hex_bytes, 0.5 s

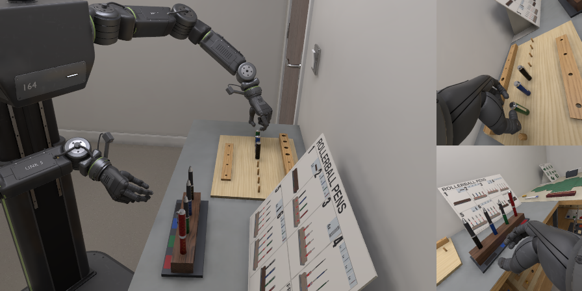R -177 543 777, 80 53 28, 32 0 -95, 26, tips 13 20 104, 20 58 105, 5 59 105, -8 34 55, -18 33 50. L 153 539 1162, 0 100 0, -59 0 81, 15, tips 14 -20 90, 14 -59 91, 6 -37 62, -8 -34 55, -18 -33 50. Base. Camera 616, 1 46 89, 100 -2 0

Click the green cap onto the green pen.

800800800800800800AD98008008008008008008008008008008008008008008007FE7F18AD800800800D0F8037E87FC80080D800800800800800800800800800800800800800
